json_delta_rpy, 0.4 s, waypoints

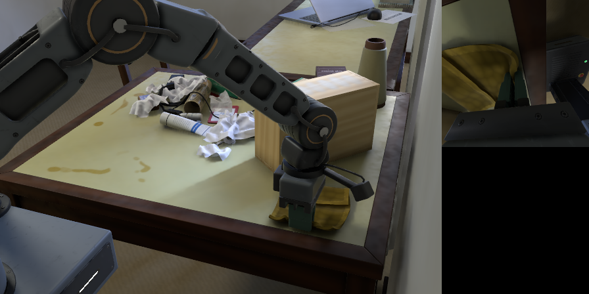R 438 376 745, 0 -3 -100, -5 -100 3, 4. Camera 578 -276 1256, -35 80 -48, 92 38 -4

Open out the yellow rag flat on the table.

{"arm": {"position": {"x": -3.7, "y": 6.3, "z": 24.9}, "rotation": {"roll": -0.3, "pitch": -0.1, "yaw": 1.5}, "grip": 0.00}}
